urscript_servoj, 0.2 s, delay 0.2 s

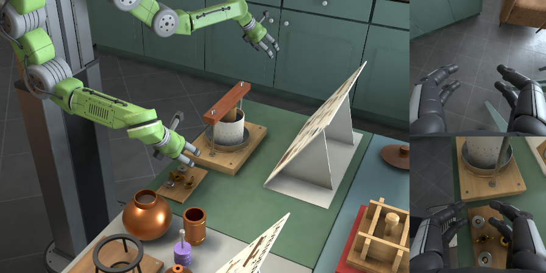R joints 1 -34 44 77 71 -100 35, 378 -39 865, 9 64 -76, 99 -13 0, 42, tips 18 -29 147, 18 29 147, -18 29 146, -18 -29 147. L joints 60 -20 56 58 18 -64 107, 348 666 928, 32 56 -77, 87 -50 0, 69, tips 19 43 147, 18 -43 146, -18 -42 147, -18 43 146. Torso joints 821. Base. Camera 950 -974 1676, -39 73 -56, 88 48 1
servoj([0.0106, -0.5853, 0.7656, 1.3410, 1.2406, -1.7481, 0.6022]) # right
rq_move(169) # right
set_thumb([0.018, -0.029, 0.147]) # right
set_index([0.018, 0.029, 0.147]) # right
set_middle([-0.018, 0.029, 0.146]) # right
set_ring([-0.018, -0.029, 0.147]) # right
servoj([1.0542, -0.3539, 0.9851, 1.0137, 0.3071, -1.1100, 1.8636]) # left
rq_move(115) # left
set_thumb([0.019, 0.043, 0.147]) # left
set_index([0.018, -0.043, 0.146]) # left
set_middle([-0.018, -0.042, 0.147]) # left
set_ring([-0.018, 0.043, 0.146]) # left
set_torso([0.821])
set_base([0.000, 0.000, 0.0000])

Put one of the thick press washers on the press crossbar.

servoj([0.0124, -0.5389, 0.7049, 1.2848, 1.2149, -1.6766, 0.5224]) # right
rq_move(113) # left
set_middle([-0.018, -0.043, 0.147]) # left
set_ring([-0.018, 0.042, 0.146]) # left
set_base([0.000, 0.000, 0.0001])
